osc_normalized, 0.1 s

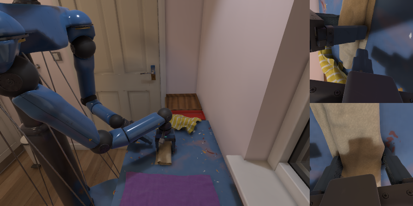R 484 61 836, 0 0 -100, 100 1 0, 78. L 396 90 861, 78 1 -63, -63 -1 -78, 0. Base. Camera 494 -612 1504, -7 87 -48, 100 6 -5

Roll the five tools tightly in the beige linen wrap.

[0.004, 0.001, 0.002, 0.000, 0.000, 0.000, -0.58, 0.015, -0.033, -0.008, 0.000, -0.006, 0.000, 1.00, 0.000, 0.000, 0.000]
